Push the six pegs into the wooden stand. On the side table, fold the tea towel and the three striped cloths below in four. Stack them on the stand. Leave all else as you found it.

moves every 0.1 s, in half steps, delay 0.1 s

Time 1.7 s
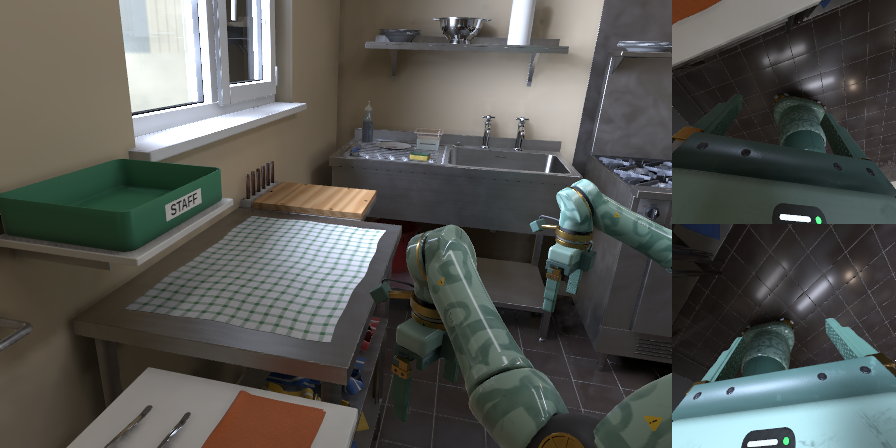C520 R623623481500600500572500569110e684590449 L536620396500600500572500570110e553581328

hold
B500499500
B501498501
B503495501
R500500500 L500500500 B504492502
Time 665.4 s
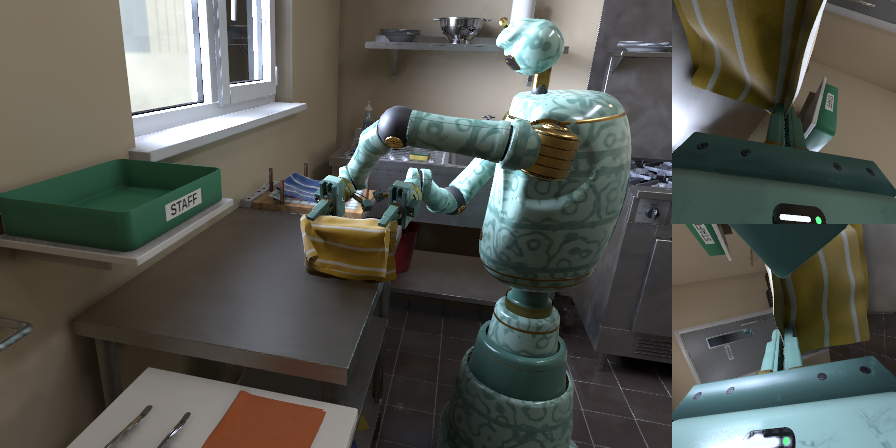C520 R529600522449530419508595530004e595611621 L487601532450530419492405470003e536540523

hold
L500498500
hold
hold
hold
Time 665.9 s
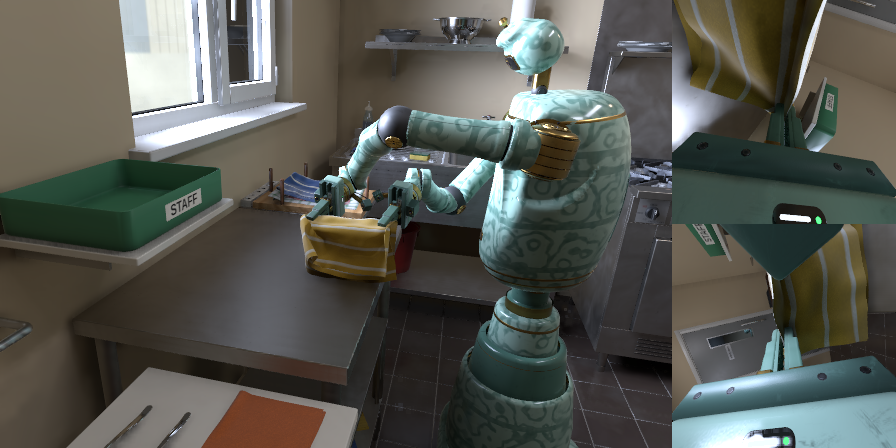C520 R529600522449530419508595530004e595611621 L487601532450530419492405470003e536540523

hold
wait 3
R507506515 L506504517
R512512534 L509512534
R514518552 L514520552
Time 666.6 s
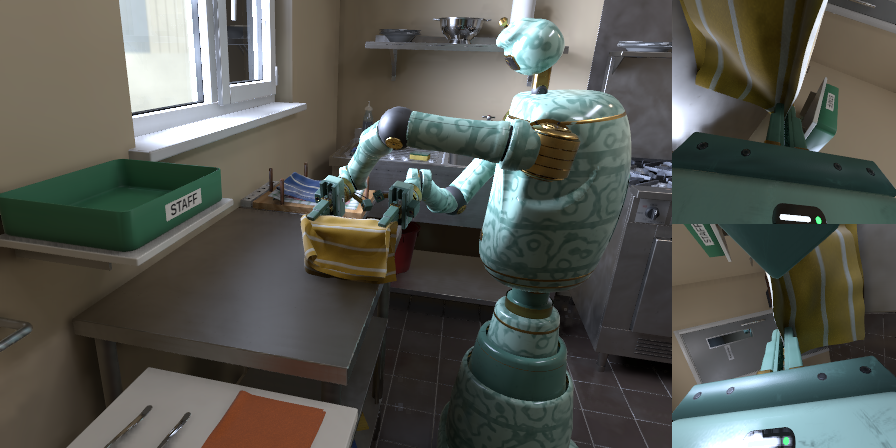C520 R530601524449530419508595530004e596612622 L487602534450530419492405470003e536541524

R516526562 L517526563500502500500
R517532566507500498500 L517532569506502500500
R517536563513500498500 L516534565513502498500
R514530546511498497500 L512530548511502497500e512540520
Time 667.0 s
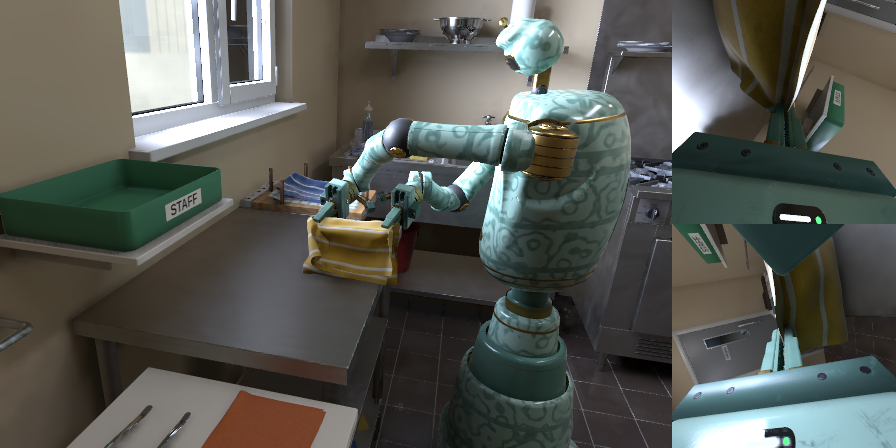C520 R533607538449533421508594533004e602613634 L491608548450533420492406467003e541548535

R508520530507498498500 L509520531507502498500e506532508
R505510513504500498500 L505510513
hold
L500498500501500499500
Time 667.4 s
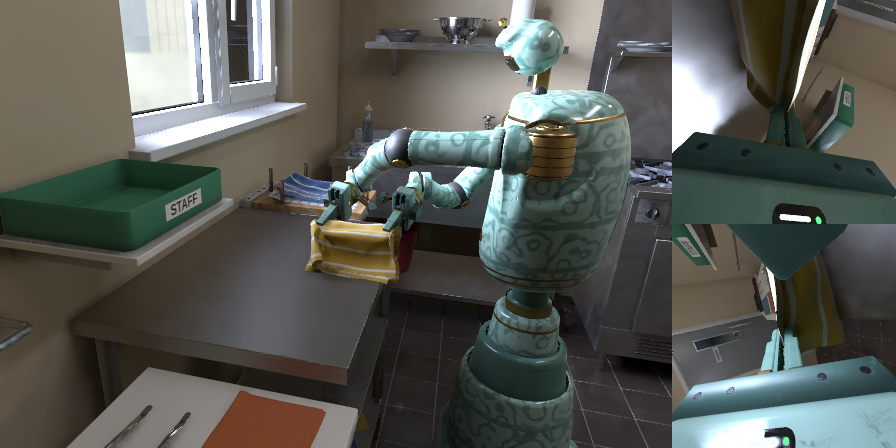C520 R535611543450537422510592538004e604613641 L492612554450537422490408463003e543555538

R500500500
hold
hold
hold
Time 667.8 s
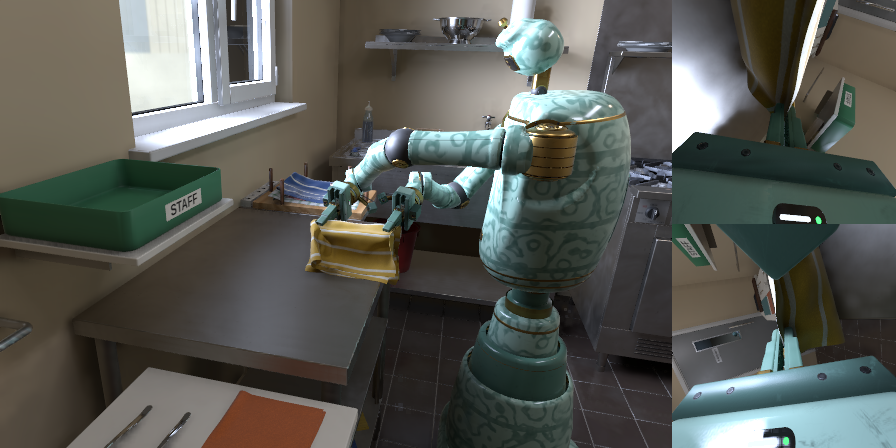C520 R535611543450537422510592538004e604613641 L492612554450538422490408462003e542555538

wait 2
R504506510507500498500 L503506511506500500500
R506514522514500497500 L506516522513500498500
R511524535520500494500 L511524535521500495500
R514530544524498492500 L512530545525500494500
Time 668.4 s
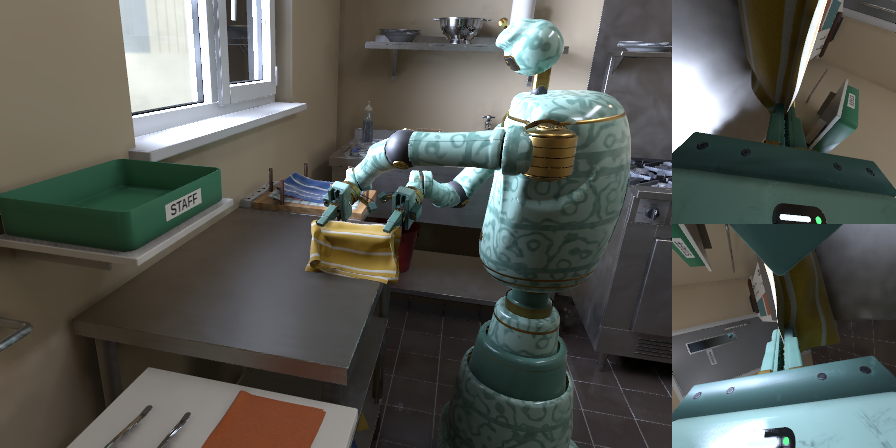C520 R535613546450542424511590543004e604612643 L493613556451542424489410458003e543556539

R514534549527498492500 L512534551528500494500
R514536552528500494500 L514534552528502494500
R514536552528500494500 L515534553527502495500
R514534552525500494500 L513534553524502495500
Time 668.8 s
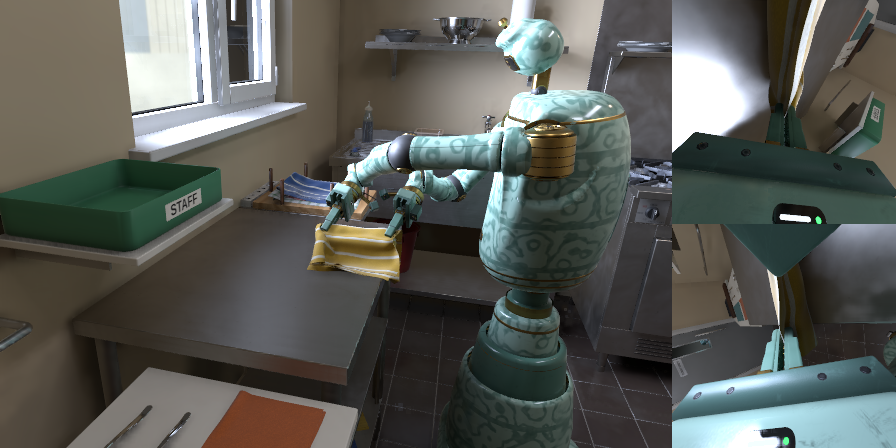C520 R538620556453558434515580559004e604609650 L496621567453558433485421441003e545559541

R514530549522500494500e501478531 L511532549521502495500
R512528542518500495500 L511528544520500497500
R508522532514498497500 L509520534517500497500
R508516524511498497500 L508514524511502497500
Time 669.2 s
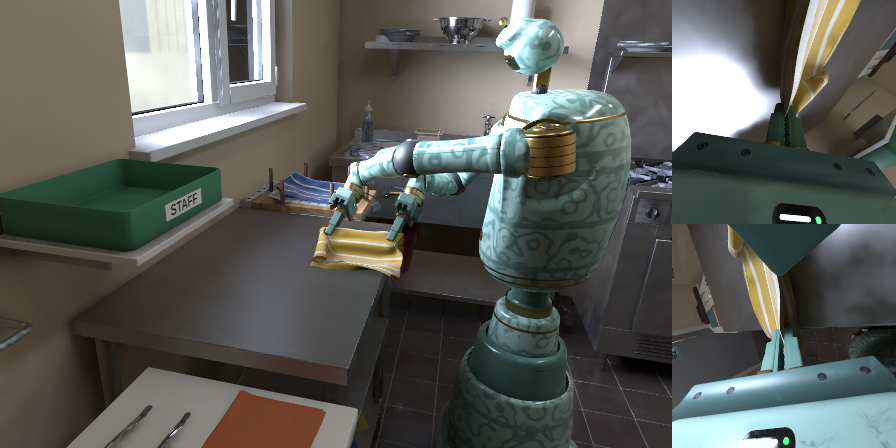C520 R541627567455570444518568571004e605605656 L498628577456570444482432429003e549563546

R505508513506500497500 L503508514
L502502504503500500500
hold
hold
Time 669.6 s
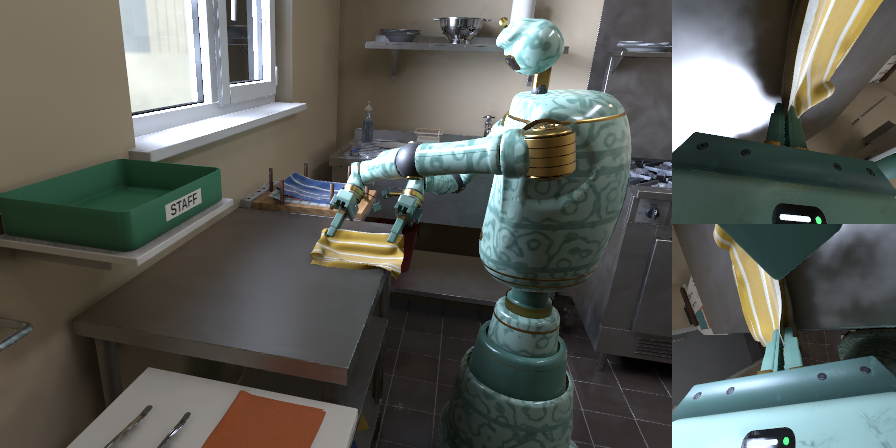C520 R542629570457573447519565574004e605604658 L499630581457573448481436426003e551564547

hold
hold
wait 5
R501496501500500500518 L500496500500500500519
R501492501500500500540 L500492503500500500540
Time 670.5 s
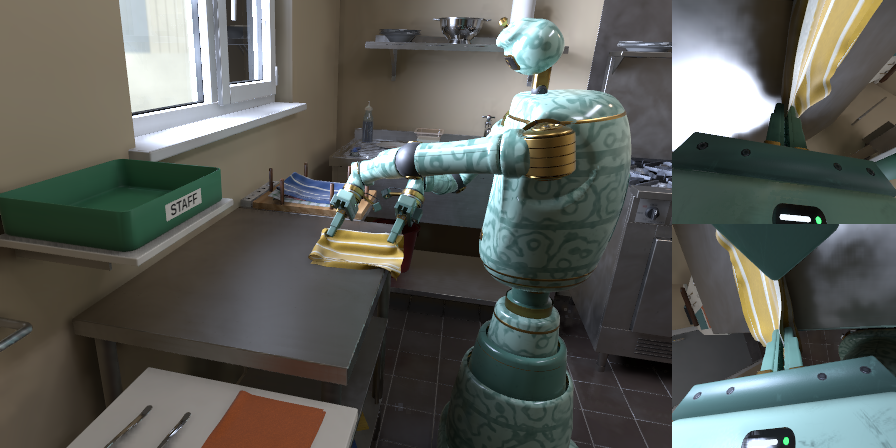C520 R542629570457573447519565574004e605604658 L499630581457573448481436426003e550564547

R501490501501500501523 L500490503500500500531
R501492501 L501492501
hold
R500498500
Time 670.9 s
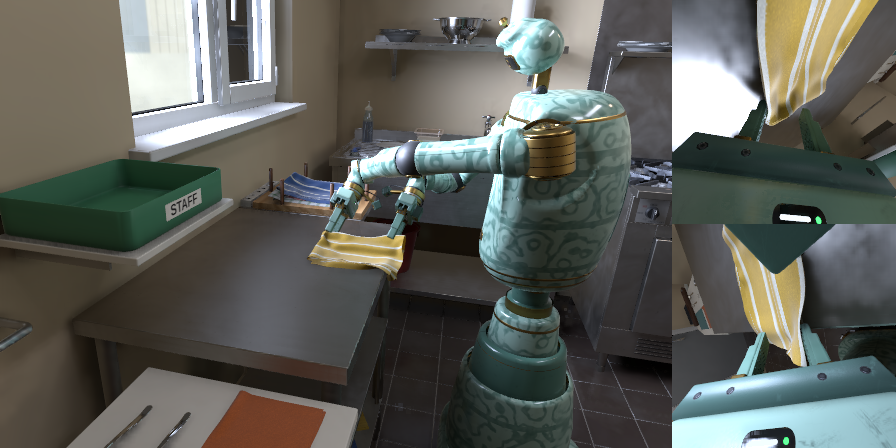C520 R542627571456573448519564574046e605603658 L499628581457573448481436426045e550563547

hold
hold
R503480508507500498500 L504480510507500498500
R506460520515500495500 L508460521514500497500
R508446527522500494500 L509444528521500495500
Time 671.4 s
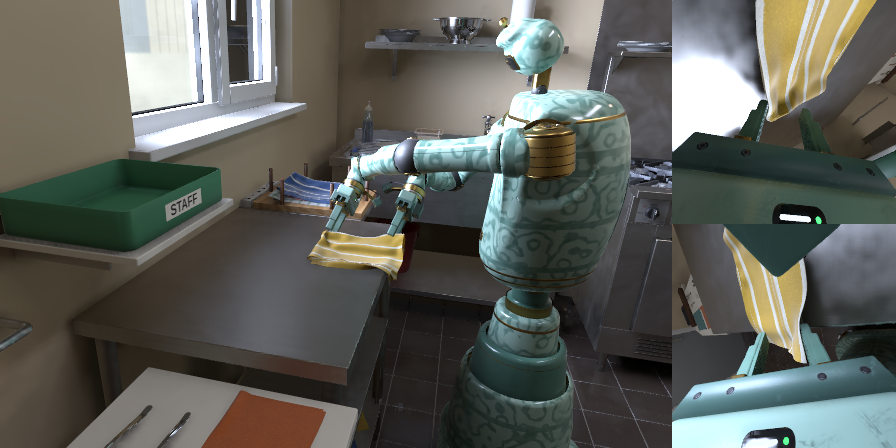C520 R542624572457575450519562576046e603602659 L500625583457575450480439424045e549562546

R509442531528498494500 L509440531527500495500e474444472
R508454527528494497500 L505454521528496497500
R505474521528490502500 L503472508527490501500
R503486517528486505500 L501482499526486505500
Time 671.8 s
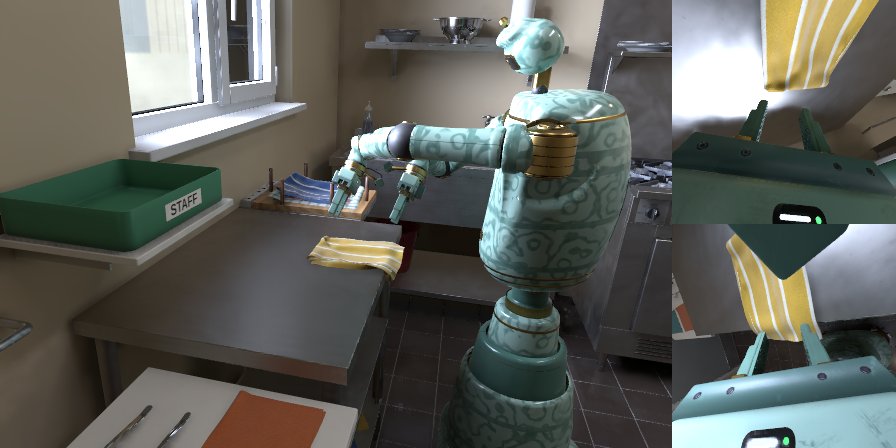C520 R544614578460584465518545587046e593592661 L501615588460585465481455413045e544551541

R502488516527484506500 L500484494524486507500
R500490514524482507500 L500486489524486507500
R499490513526482508500 L501488487524484507500
R500492511526482508500 L501488484523484508500
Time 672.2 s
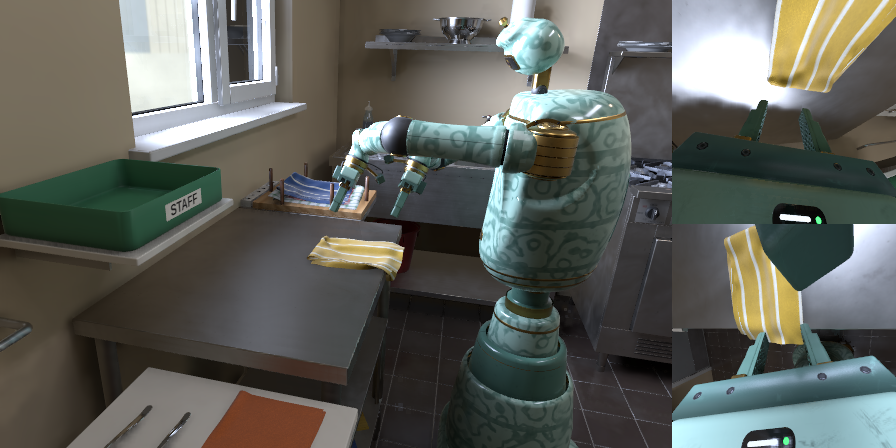C520 R544612582459588477505528596046e588585660 L501612587459588477493472404045e539547531

R500492511526484508503 L501488482523486508503
R499492510526484508500 L501490479523486508500
R497492509526482508500 L501490479523486508500
R496492510524482509500 L502490477524484507500
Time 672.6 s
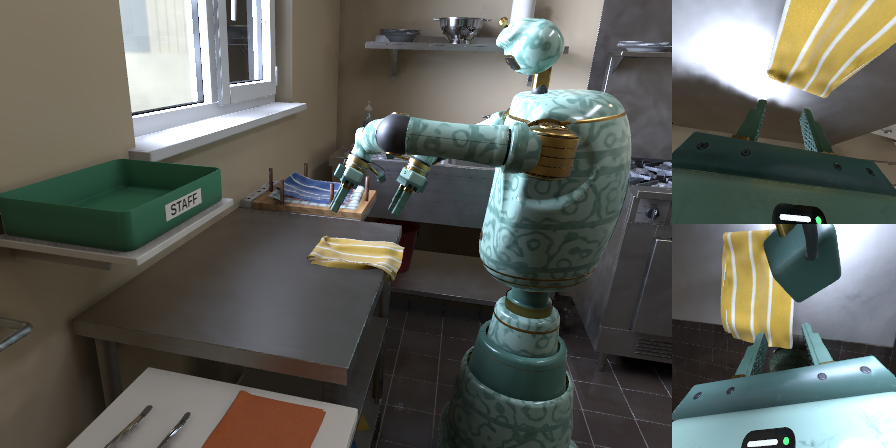C520 R543610584456589488491509599049e583580659 L501609583455589488505489401048e535544520

R497494511524484509500 L502492477524484507500
R497494509524484507500 L502494477521486507500
R496494507524482507500 L504494476521486507500
R495494509526482508500 L504494476523484508500
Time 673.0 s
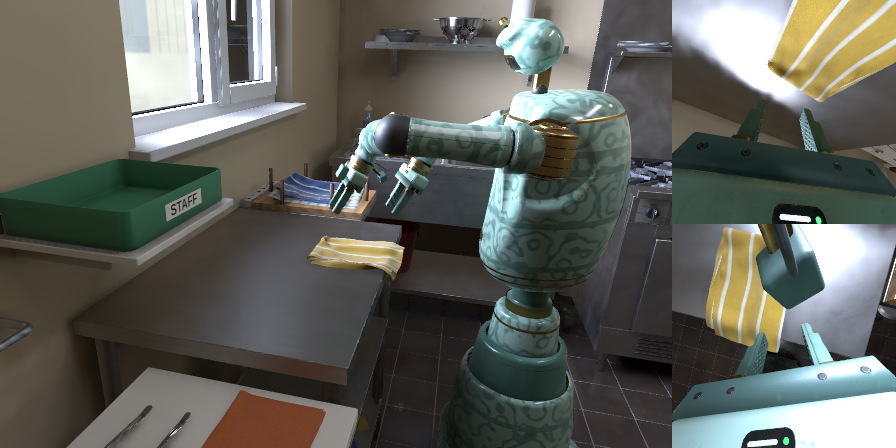C520 R542609586452588499478490597049e580575657 L501608578451587499516507402048e533543509

R496496510526484508500 L504494479523484508500
R496496510526484508500 L505494480523486508500
R495496509524484509500 L505496483523486508500
R495496509524482509500 L505496486523486508500
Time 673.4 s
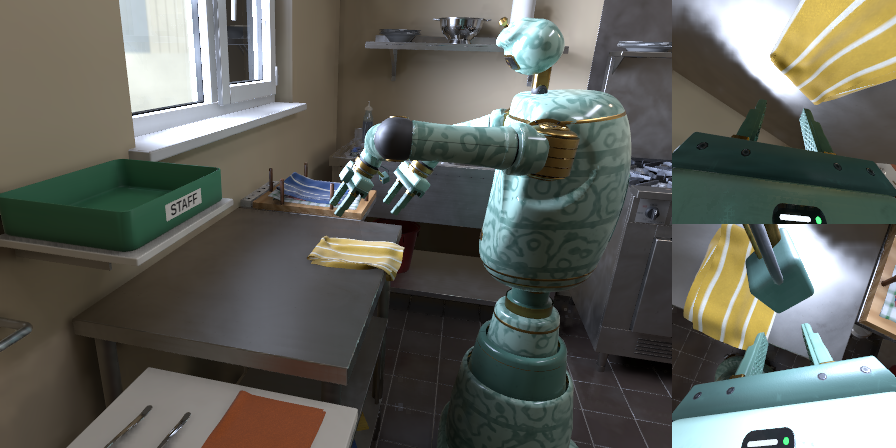C520 R541608588446584509467470590049e577572655 L502606573446584508526526407048e532543499

R496496510526482508503e494498492 L507498487523486508503
R496498510524482509500e497500494 L510498490524486507500
R495498509521482509500e499500499 L511498494524488507500
R493498510521482509500 L513500495524490507500
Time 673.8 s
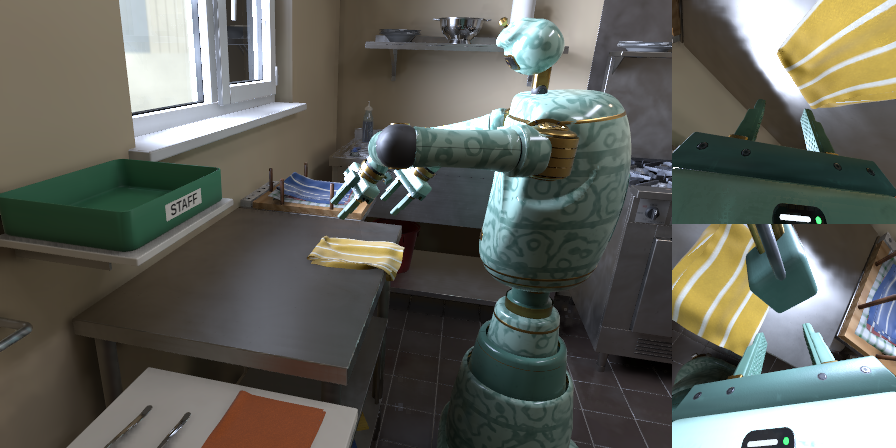C520 R540608590439578515458452577052e576571654 L504606571440578517534544417051e533545492

R493500510523480511500 L514504494526490505500e504516473
R492502509521480512500 L515504493526490505500
R492504509521480512503 L518506493524490507504
R490506510521480512500 L520508494524490507500
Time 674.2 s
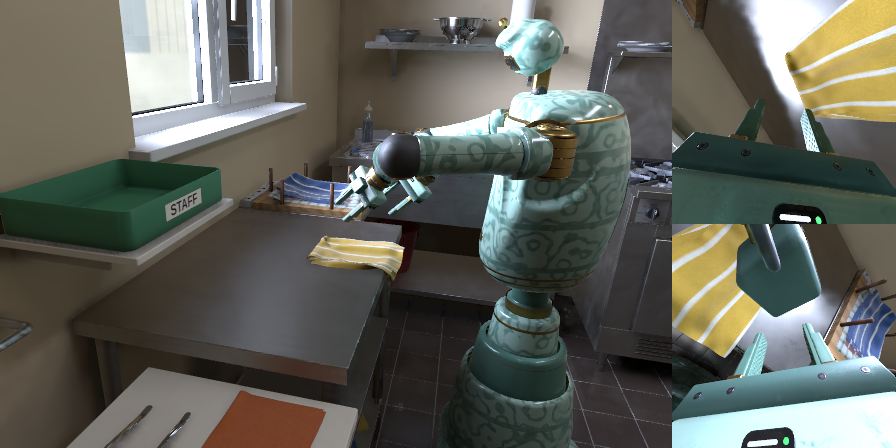C520 R538608592430570518452437561052e576572654 L507607570435572527537560429054e533549486

R490508510520480511505 L521510492526490505500
R490508510520480511500 L522512491526490505500
R489508509521480512500 L524514492524490507500
R487510510521480512500 L524514492524490507500
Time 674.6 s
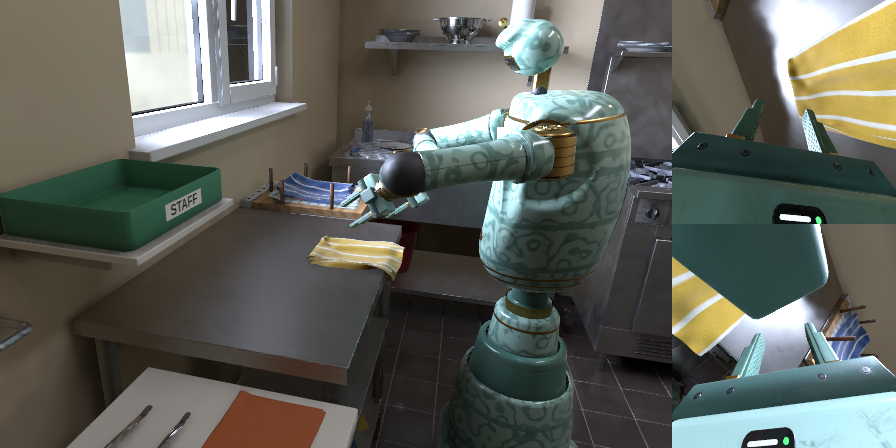C520 R536610594423562517450426545057e578572657 L511609568431564534539572443055e535556480

R487512510520480511500 L527516492524490507504
R489512509520480511500 L530518492526490505500
R489512509520482511503 L528518494526490505500
R490512507519482509500 L525514494523490505500
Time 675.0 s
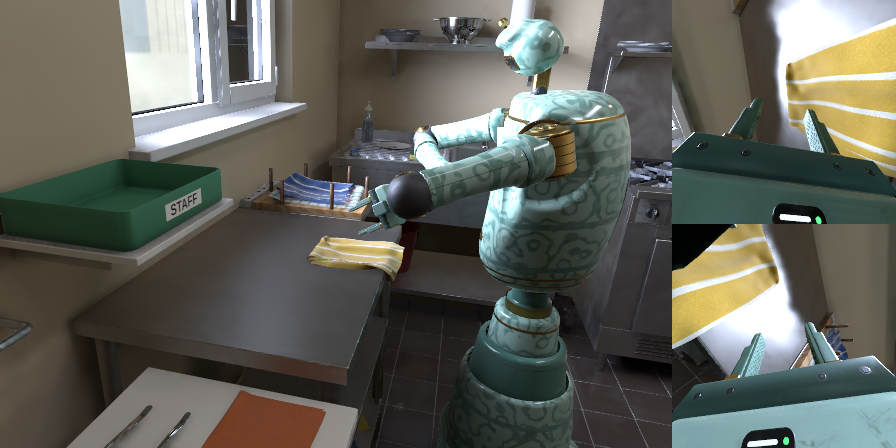C520 R533612596416552514452416524057e579570659 L517612566426554539540583461059e538566477

R492512506517484508500 L522512494520492505500
R494508506513488507500e497484500 L518512495516494504500
R496506504509492505500 L514510497510496504500
R497502503506496503500 L510504498506498503500
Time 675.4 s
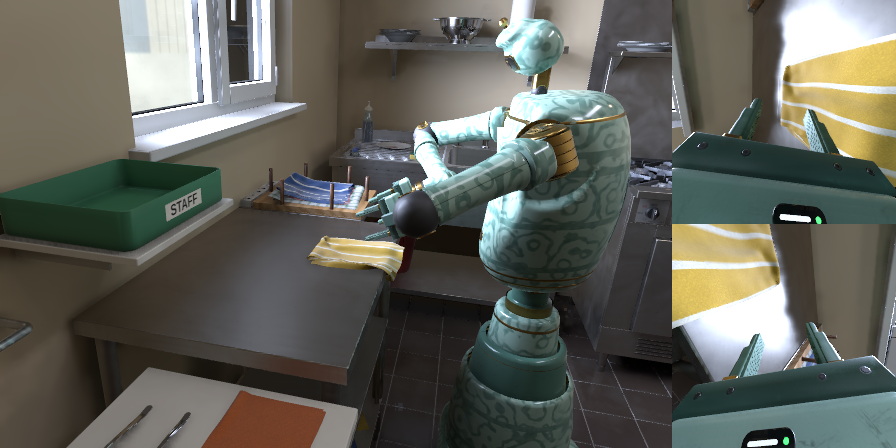C520 R531615598411545510456410507060e579567660 L522615565421545542539589478059e541575475

hold
hold
hold
B497501500
B488506500
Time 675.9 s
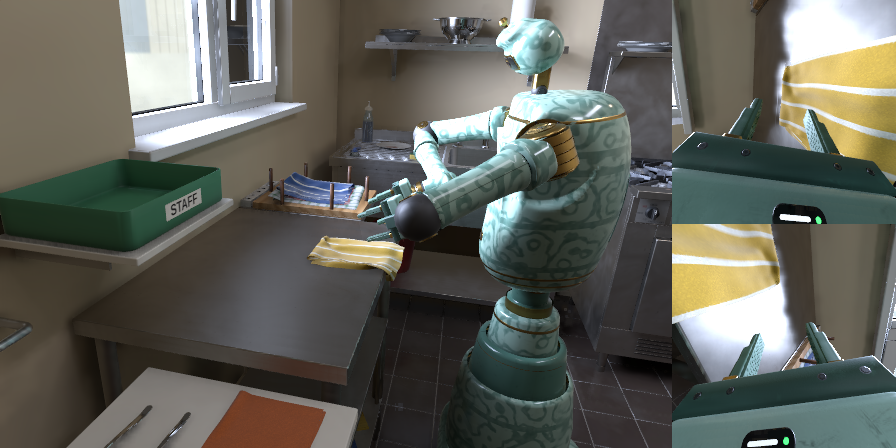C520 R531615598411544510456410505060e579566660 L522616565421544543539590479059e542577475

L501498499 B477512500
B467517500
B460520500
B457522500
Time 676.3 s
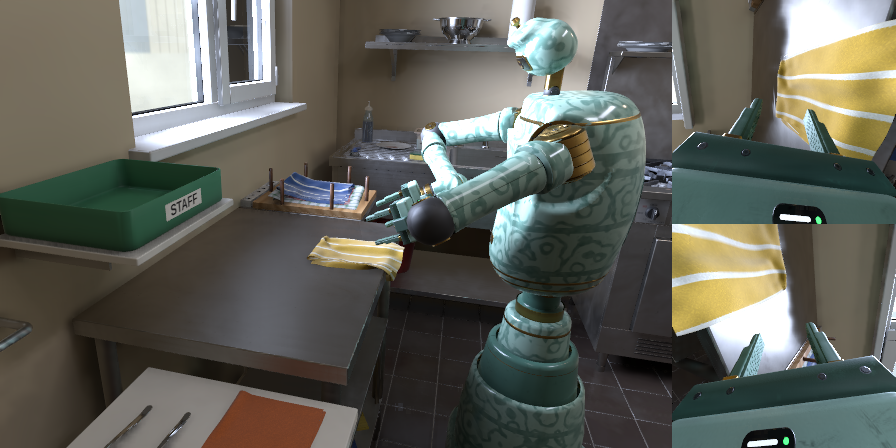C520 R538615591411544510456410505060e586566654 L530616558421544542539590479059e550577468

B459521500
B466517500
B475513500
R497502503 B486507500
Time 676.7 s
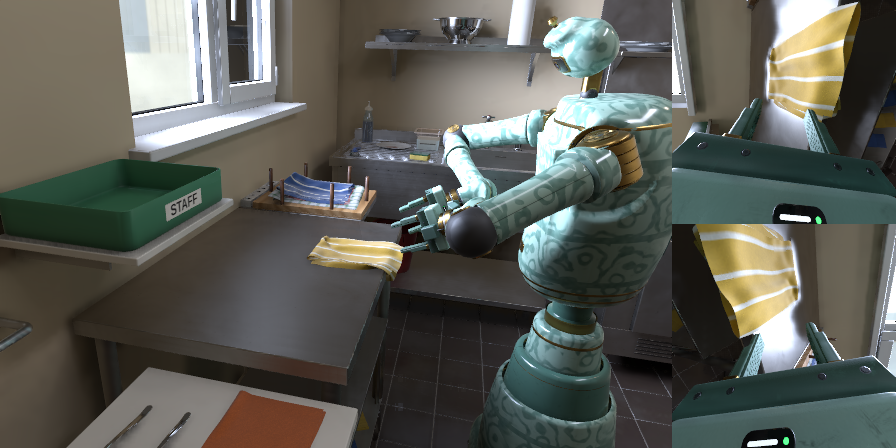C520 R552615580411544510457410505060e601566641 L543616546421544543539590480059e564577455

hold
hold
hold
hold
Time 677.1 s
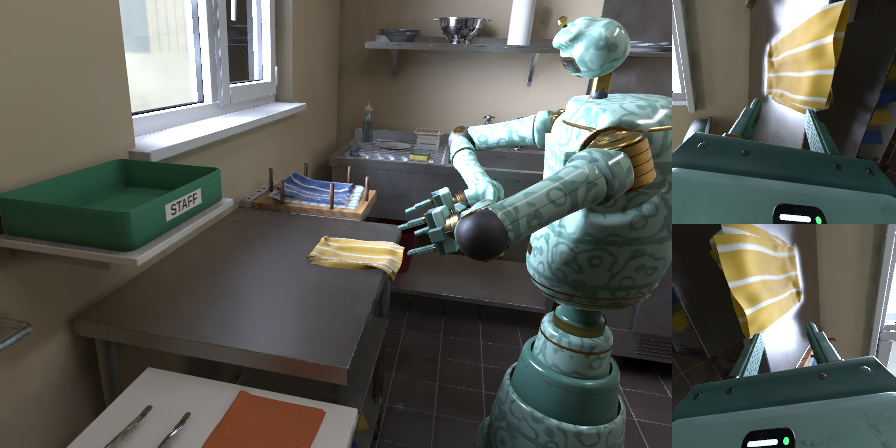C520 R556615576411544510456410505060e604567638 L547616543421544543539590479059e567577453

R501506499500500500503 L506506503500502500503
R501518499500498500507 L509514511500504500504
R501528499500496500500 L510522515500506500500
R501532499500496500504 L513526518500508500500
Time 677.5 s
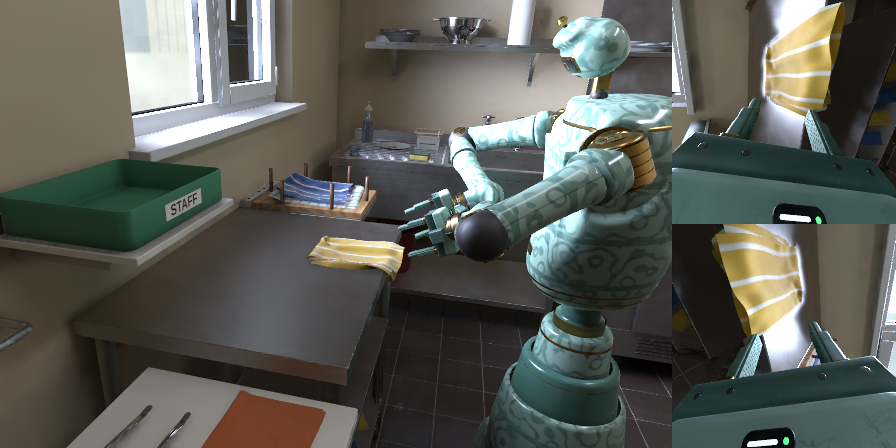C520 R556617576411544510456410504067e604567638 L548617544421544544538590479063e567577453

R501534499500496500500 L513528518500508500500
R501536499500496500504e498510493 L510530518500508500504
R497538500e496508490 L507530518500510500500
R494536500500500500504 L505528518500510500500
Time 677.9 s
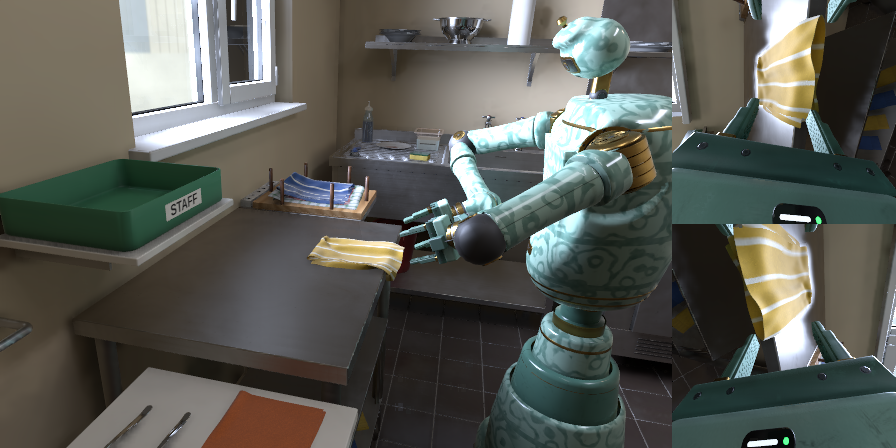C520 R556625576410544507456410503075e604570637 L550624548424544548537590477067e567580456

R492534500 L505528515500510500500
R489532503 L505528515500512500503e495496511
R482528505 L503526517500512500500e495494514
R475522506 L503522520500510500500e496500516
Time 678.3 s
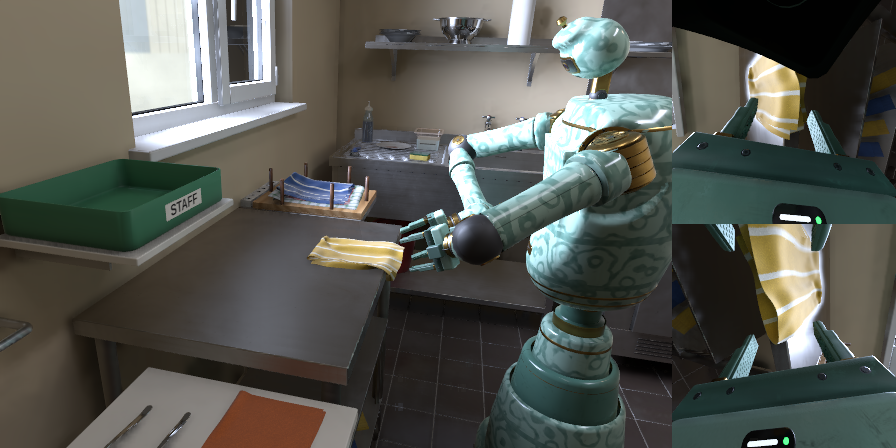C520 R553633576410544507457410503079e603573635 L551630552428544554535590474070e567581458

R469512506 L503516517500506500500e497502514
R468506508 L500510514500504500500
R468496508 L500506511
R470488508 L500502508
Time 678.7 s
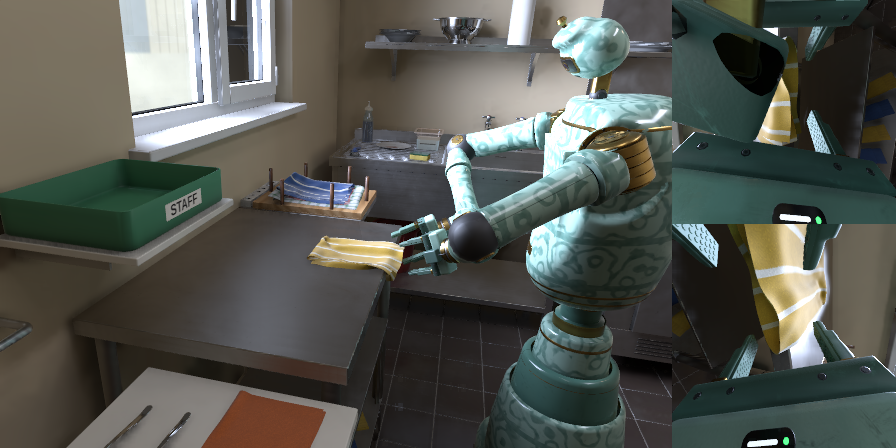C520 R548636577410544507457410503079e602572633 L552634555431544557533590472070e566581462

R480476506e506492514 L500500506
R493468502e509492520
R500466500
R500468500
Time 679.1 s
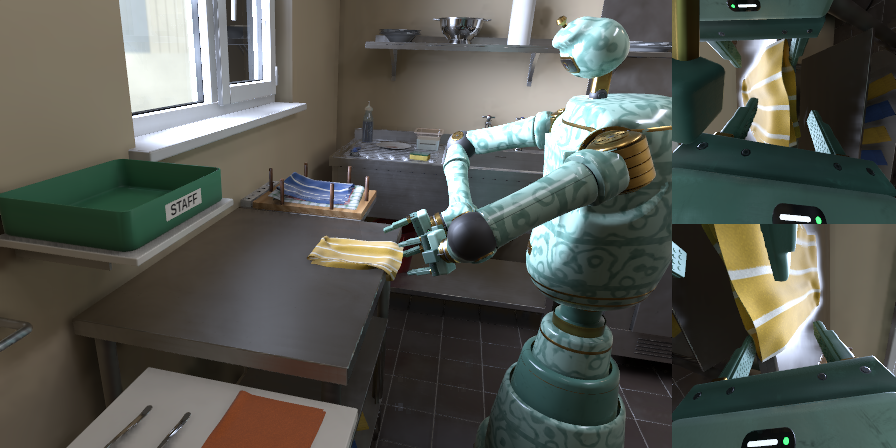C520 R542632579411544507456410503079e602569635 L551635557431544558533590472070e566581463

R500476500
R499482501
R500490500
hold
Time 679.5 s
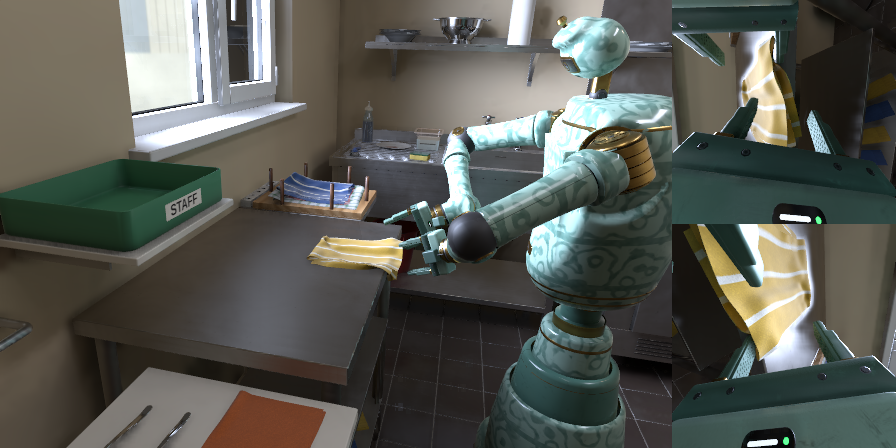C520 R542626579410544507456410503079e603566637 L552635557431544558533590472070e566581463

hold
hold
hold
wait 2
R500500500500500500487
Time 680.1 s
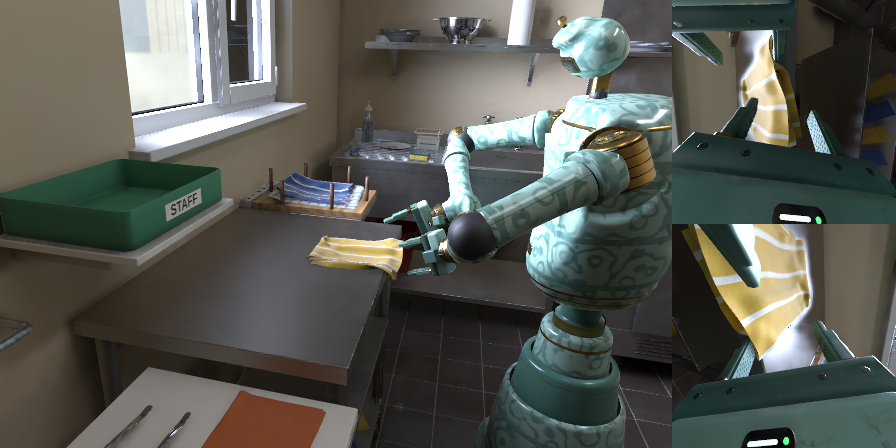C520 R542626579410544507456410503079e603566637 L552635557431544558533590472070e566581463

R503502500
R506506500500500500474
R506510500
R507512501500500500472
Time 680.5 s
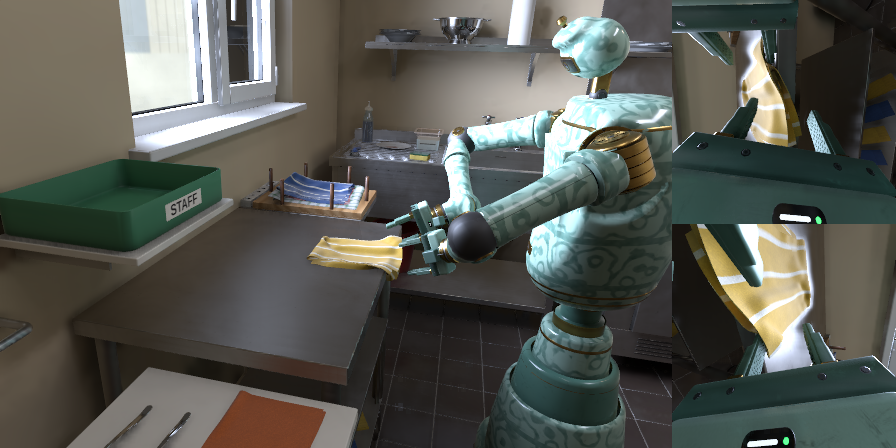C520 R543627579410544507456410503039e603567637 L552635557431544558533590472070e566581463

R508512500
R508510500499500501489
R508508500
hold
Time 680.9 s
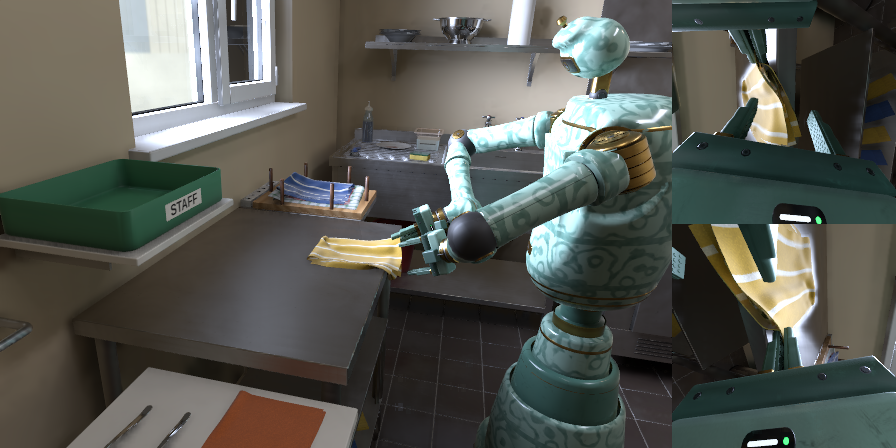C520 R544629579410544507457410503003e603569637 L552635557431544558533590472070e566581463

R503502500
hold
hold
hold
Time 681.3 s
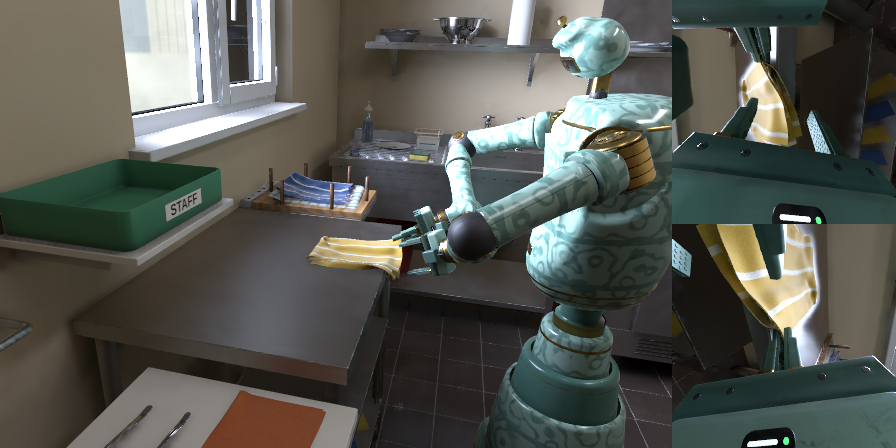C520 R545630579410543507457410504003e604570637 L552635557431544558533590472070e566581463

L500502506
L497504514
L495506523
L491508527
L486508529
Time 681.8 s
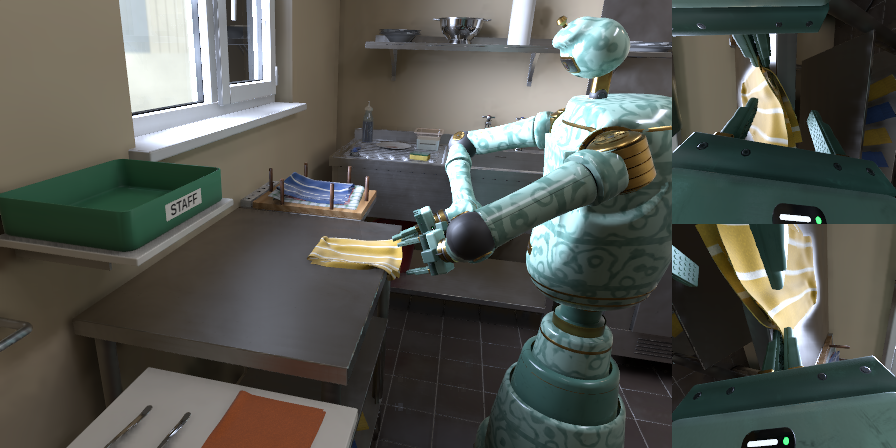C520 R545630579410544507457410504003e604570637 L551636560431544558533590472070e566582465

L484504526
L479502525
L476498522
L476492516e490482516
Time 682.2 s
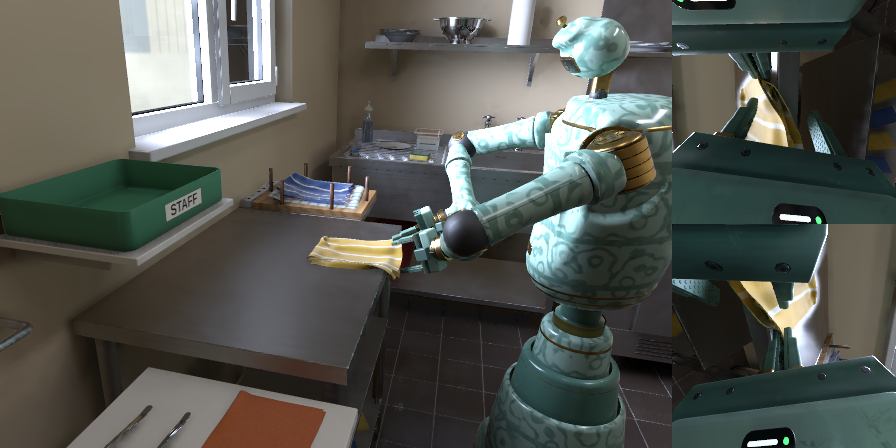C520 R545630579410544507457410504003e604570637 L547637566431544558533590472070e566582471

L478484512
L485476507
L490468502500500500497
L494468494
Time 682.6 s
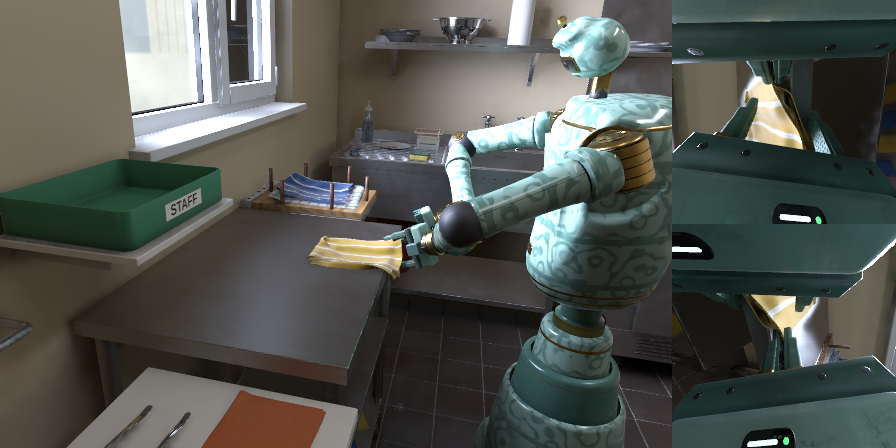C520 R545630579410544507457410504003e604570637 L542634569431544558533590472070e564579473

L494470492500500500495
L491478480500490500500
L488484472500482500494
L488492466500480500500e504510490
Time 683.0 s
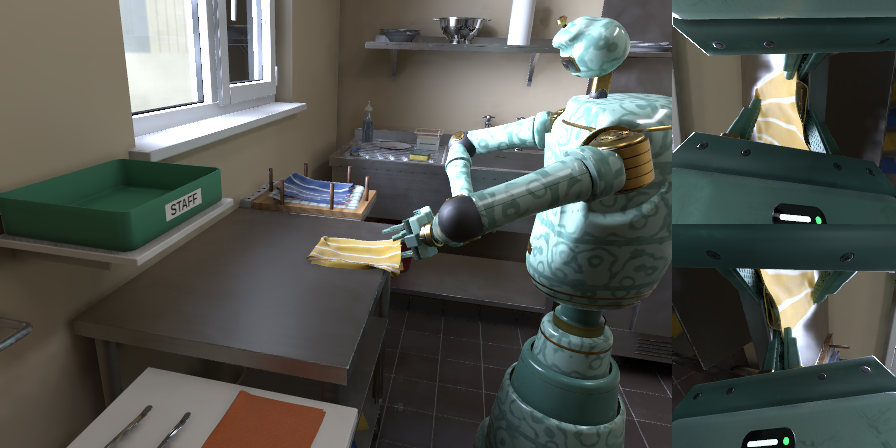C520 R545630579410543507457410504003e604570637 L540628566430544556534590473062e563576471

L488496466500478500493e504510490
L487496468501478501500
L490496473501480501496
L494500478499484501500
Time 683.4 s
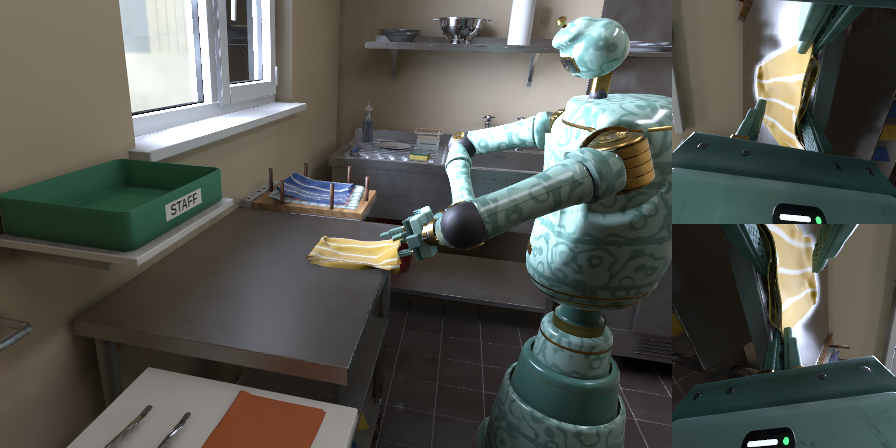C520 R545630579410544507457410504003e604570637 L537627559422544544538590479049e564578468

L495498485499488501500
L498500490500494500500
hold
hold
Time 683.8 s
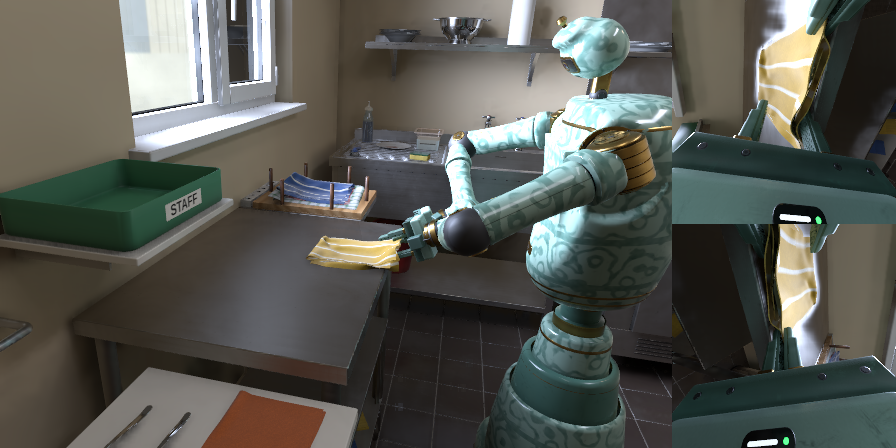C520 R545630579410544507457410504003e604570637 L536627556418544537540590482045e565581468

hold
L499500501500500500490
L497504500500500500473
L499508499
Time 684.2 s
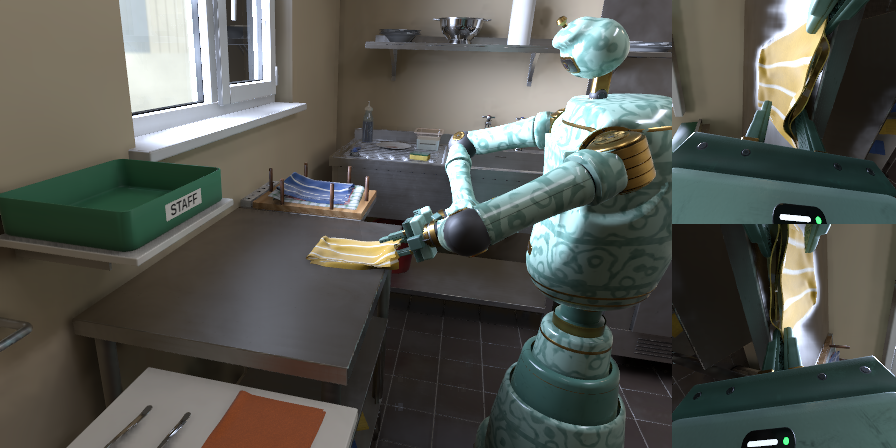C520 R545630579410544507457410504003e604570637 L536627556418544537540590482021e565581468

L501512499500500500491
L504514498500500500491
L506512497500500500495
L506508497
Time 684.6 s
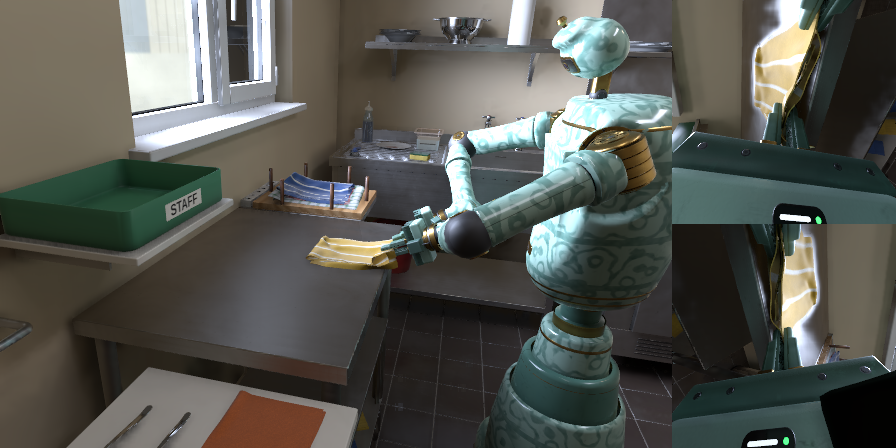C520 R545630579410544507457410504003e604570637 L536630555418544537540590482004e566582468

L506504497
L504502498
hold
hold
hold
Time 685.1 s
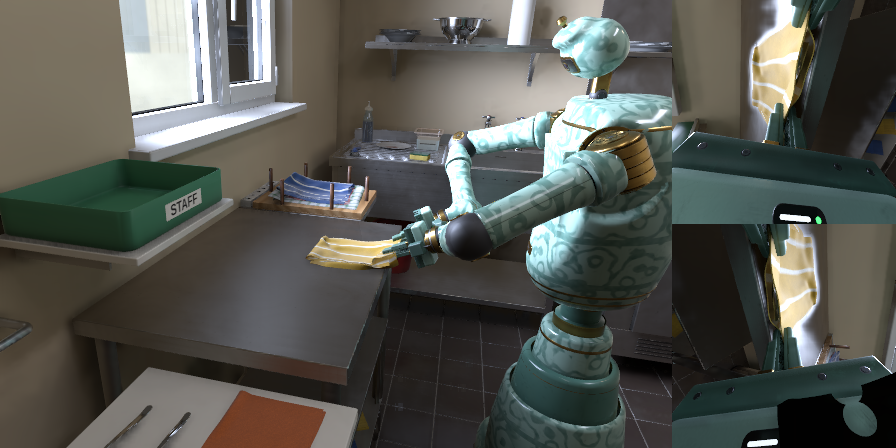C520 R545630579410543507457410504003e604570637 L537631555418544537540590482004e566583468

R497482500e496482502 L496484502
R493466502501498499500 L492468503
R486450503500500497500 L486452503499500499500e484468499
R480440506500500497500 L480442503e482460496
